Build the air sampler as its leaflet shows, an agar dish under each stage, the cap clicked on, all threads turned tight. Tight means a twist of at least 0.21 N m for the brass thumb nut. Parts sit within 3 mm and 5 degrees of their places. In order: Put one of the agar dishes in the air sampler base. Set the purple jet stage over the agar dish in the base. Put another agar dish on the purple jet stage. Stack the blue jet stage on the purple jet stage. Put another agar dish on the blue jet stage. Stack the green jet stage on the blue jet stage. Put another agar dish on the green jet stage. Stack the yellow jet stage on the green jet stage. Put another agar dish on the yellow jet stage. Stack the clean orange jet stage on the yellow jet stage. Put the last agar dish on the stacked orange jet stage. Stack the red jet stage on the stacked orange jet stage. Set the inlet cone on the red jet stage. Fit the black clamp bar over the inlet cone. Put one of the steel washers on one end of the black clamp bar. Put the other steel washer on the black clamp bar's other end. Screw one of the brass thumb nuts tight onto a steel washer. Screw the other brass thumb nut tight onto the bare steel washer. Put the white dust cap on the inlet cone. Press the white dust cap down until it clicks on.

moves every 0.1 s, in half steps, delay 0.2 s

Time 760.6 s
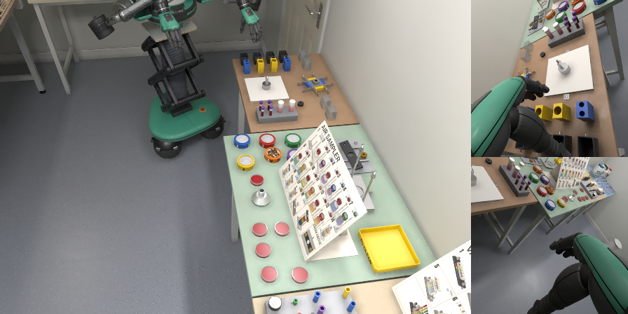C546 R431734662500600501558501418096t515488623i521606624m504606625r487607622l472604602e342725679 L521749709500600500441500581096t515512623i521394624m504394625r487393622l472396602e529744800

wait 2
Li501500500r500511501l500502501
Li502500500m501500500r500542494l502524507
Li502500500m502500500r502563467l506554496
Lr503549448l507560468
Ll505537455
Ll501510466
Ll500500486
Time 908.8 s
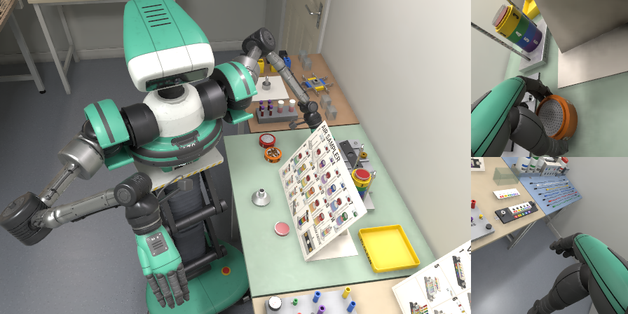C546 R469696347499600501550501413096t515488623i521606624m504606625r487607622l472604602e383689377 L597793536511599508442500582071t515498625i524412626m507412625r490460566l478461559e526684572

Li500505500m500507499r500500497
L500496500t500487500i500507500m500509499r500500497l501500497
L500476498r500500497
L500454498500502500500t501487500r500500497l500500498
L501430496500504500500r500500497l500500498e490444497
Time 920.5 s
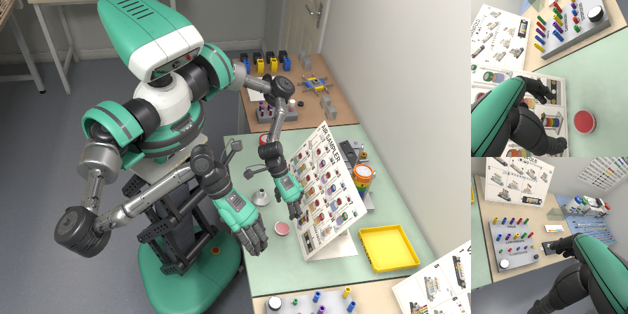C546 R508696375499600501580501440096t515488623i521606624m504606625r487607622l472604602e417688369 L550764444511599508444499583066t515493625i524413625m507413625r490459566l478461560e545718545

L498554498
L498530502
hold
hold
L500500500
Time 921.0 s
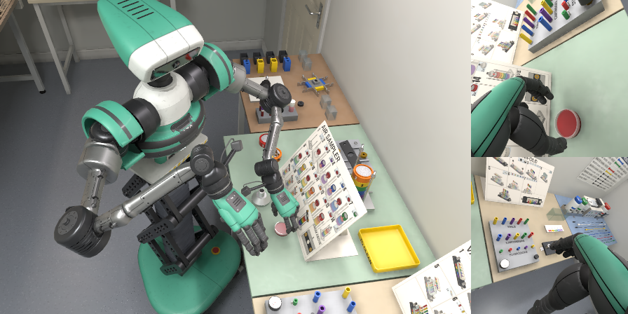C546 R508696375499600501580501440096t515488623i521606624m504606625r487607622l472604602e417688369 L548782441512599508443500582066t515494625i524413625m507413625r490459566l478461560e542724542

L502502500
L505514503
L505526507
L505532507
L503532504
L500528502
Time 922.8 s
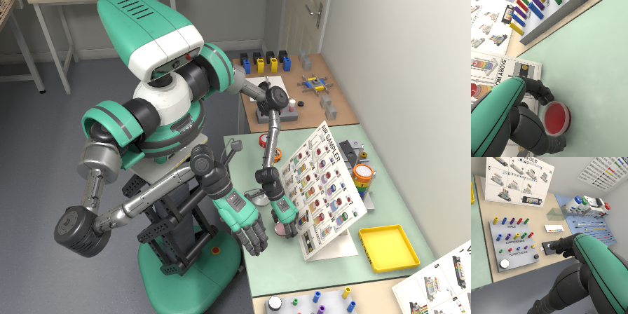C546 R508696375499600501580501440096t515488623i521606624m504606625r487607622l472604602e417688369 L550793443512599508443500582059t515490625i524417625m507417625r490459566l478461560e540728543

Lt500496500i500505500m500505500
Lt500501500i499500500m500505500
Lt500497500i500501500m500501500l500500499
Lt500491499i500503499m500501499r500500498l500500498
Lt501485498i500506499m500503499r500500497l501500497
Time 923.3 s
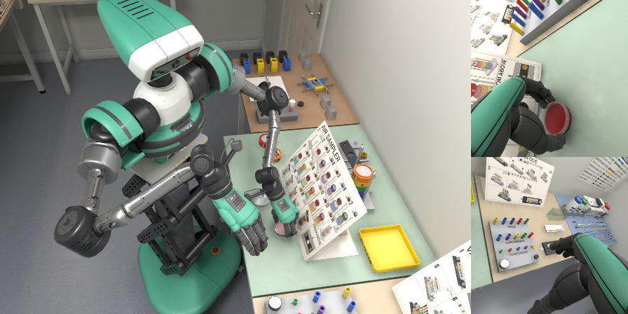C546 R508696375499600501580501440096t515488623i521606624m504606625r487607622l472604602e417688369 L550793443512599508443500582051t515489625i524422625m507423625r490459566l478461560e540728543

L500488500i499506499m500505499r500500497
L500466500t501487499i499508500m500507499r500500497l501499497
L502442500500498500500m500508499r500500497
L502420502i499509499r500500497l500500498e519470503
L507404503500498500500i499508499r500500497l500500498e523462505
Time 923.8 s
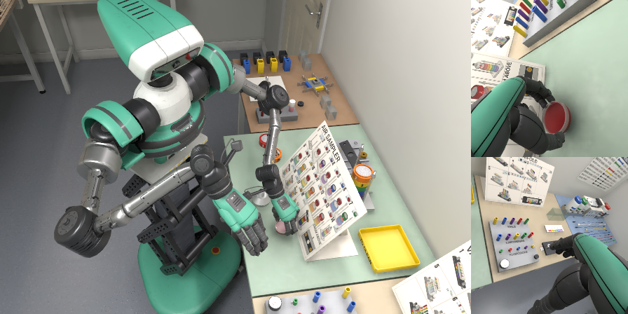C546 R508696375499600501580501440096t515488623i521606624m504606625r487607622l472604602e417688369 L550788443512599508443500582049t515486624i524422626m507423625r490460562l479460556e540727543

L513398506500496500500
L518394510500494502500t501485498i499507499m500505499r500499497l500499498
L522392511502492502500
L526396514502488500500
L535400517500486500500r499499498l500499498
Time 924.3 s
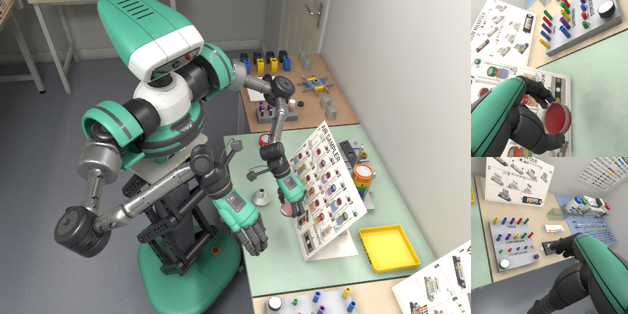C546 R508696375499600501580501440096t515488623i521606624m504606625r487607622l472604602e417688369 L553762444511599508439500579049t515487625i524423626m507423625r490459558l479459553e545718545

L544404522500484500500e515458504
L550408527502480500500e515456504
L559414532502476500500
L568422535500474500500
L576432538500470500500
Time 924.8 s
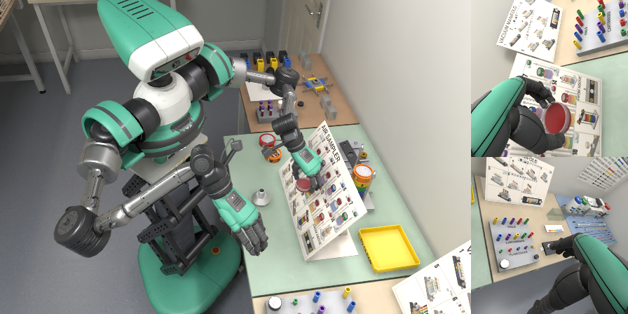C546 R508696375499600501580501440096t515488623i521606624m504606625r487607622l472604602e417688369 L562738450510599510429500571049t515486625i524423626m507423625r490458556l478458551e549708546

L583442543502468500500
L587454546502466500500
L590464548500464498500
L592474549500462498500
L594484551502462498500
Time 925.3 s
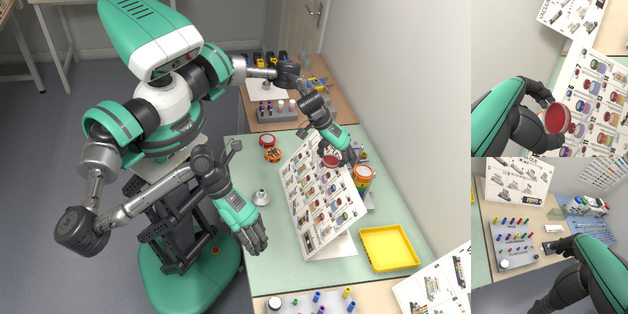C546 R508696375499600501580501440096t515488623i521606624m504606625r487607622l472604602e417688369 L585719462506599512411499545049t515486625i524423626m507423625r490458556l478458551e551701547

L594494551502464500500e504484497
L594504551500464498500
L590524548500464498500
L581550543502468498500
L566574535502474498500t502486498m500506498r500499500
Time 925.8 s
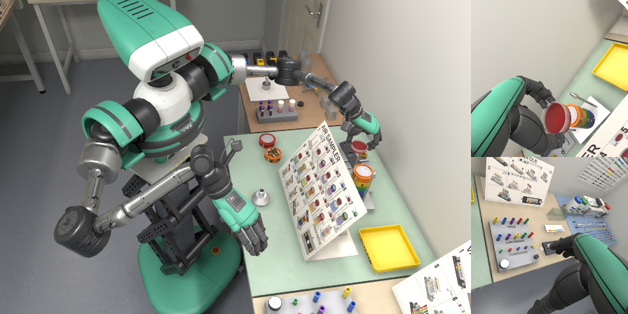C546 R508697375499600501580501440096t515488623i521606624m504606625r487607622l472604602e417688369 L610717477501599513401499512049t515486625i524423626m507423625r490458556l478458551e552697547

L548590525500480498500
L531596516500488498500
L517594508500494498500
L507580503500496498500
L502560502e496514501
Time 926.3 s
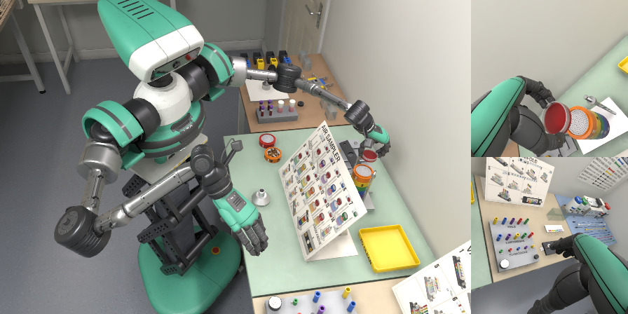C546 R508696375499600501580501440096t515488623i521606624m504606625r487607622l472604602e417688369 L624739484498599514400499492048t516486624i524423626m507423625r490457556l478458551e551702545

L500538500
hold
L498504500
L500498500
hold
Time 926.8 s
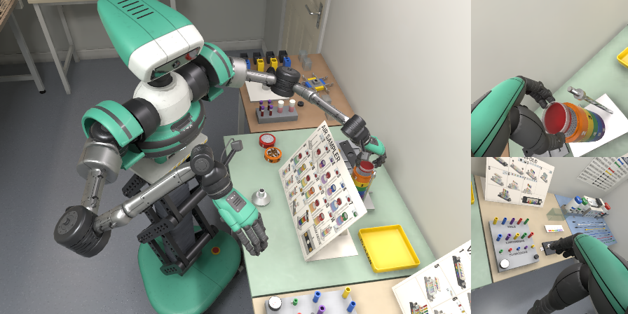C546 R508696375499600501580501440096t515488623i521606624m504606625r487607622l472604602e417688369 L625751485499599514400500491048t516486624i524423626m507423625r490457556l478458551e550706545

L500502502
L501512506
L501518508
L501520506
L500520502
L500518500
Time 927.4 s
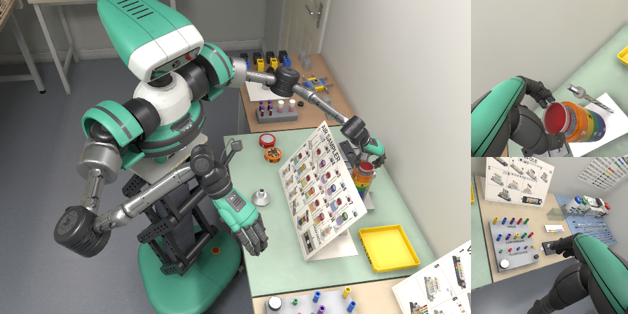C546 R508697375499600501580501440096t515488623i521606624m504606625r487607622l472604602e417688369 L625753486499599514400500491048t516486624i524423626m507423625r490457556l478458551e550707546

L500514500
L500512500
L500508500
L500504500
hold
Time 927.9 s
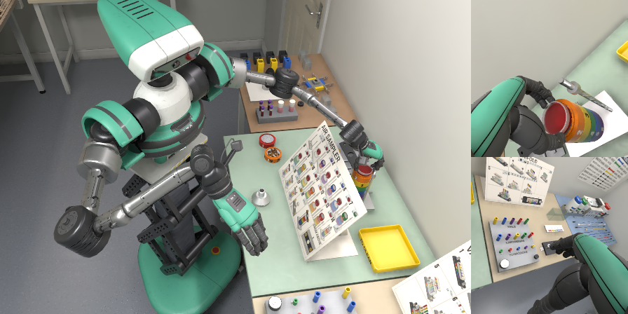C546 R508696375499600501580501440096t515488623i521606624m504606625r487607622l472604602e417688369 L625757486499599514400500491049t516486624i524423626m507423625r490457556l478458551e549709546

Lt500486498
hold
Lt500493500i499504500m500503500
Lt501500500i500500501m500501500
L498498500t500501500i500499500m500499500
Lt500501500i500498500m500498500
L500486502t500502500m500498500
L500464502t500502500i500497500m500497500
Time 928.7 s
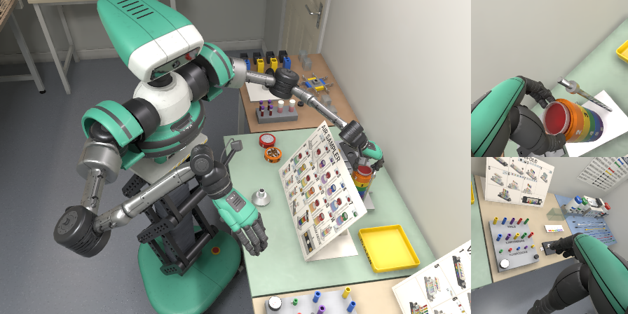C546 R508696375499600501580501440096t515488623i521606624m504606625r487607622l472604602e417688369 L625758486499599514400500491052t516488624i524421626m507422625r490457556l478458551e549709546

L498436502500502500500t500507500i500491500m500491500r500500503l500501503
L494414503500504500500t500512500i500487500m500486500r500501504
L489402510500508502500t500512500i500486499m500486500r500502507l501502506
L480396517500516502500m500491500l500501503e503460532
L467402527500526500500r500500503l500500503
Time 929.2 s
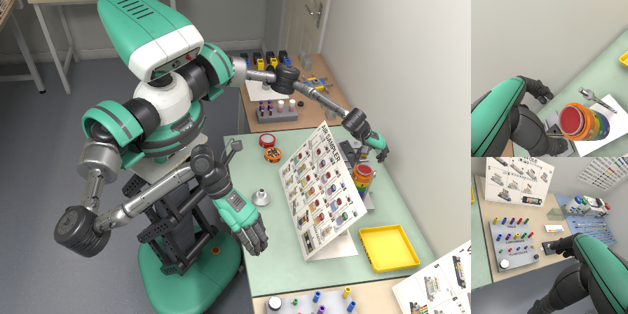C546 R508696375499600501580501440096t515488623i521606624m504606625r487607622l472604602e417688369 L624743486499599514400500493074t515498625i524409626m507410625r490458559l478459554e550705547

L453410541500536500500i500499500r500500502l500500502
L439426555500546502500r500500502
L426448565500556502500
L419470570500562502500r500500502l501500501
L413486573500566502500
